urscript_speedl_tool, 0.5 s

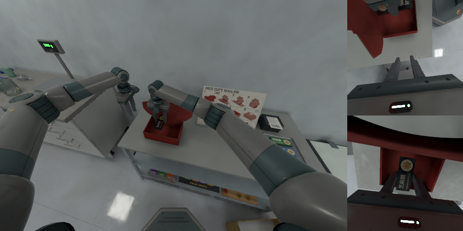R -88 591 527, 1 100 -1, 97 -1 -22, 52. L -274 537 564, 0 100 0, -26 0 -97, 36. Base. Head 0 45. Camera 718, 0 71 70, 100 0 0

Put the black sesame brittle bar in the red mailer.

speedl(in_tool([0.002, -0.014, 0.014, 0.01, -0.01, 0.02]), a=5) # right
rq_move(158) # right
speedl(in_tool([0.001, 0.000, 0.000, 0.00, 0.00, 0.00]), a=5) # left
rq_move(184) # left
set_base([0.000, 0.000, 0.000])
set_head([0.00, 0.00])
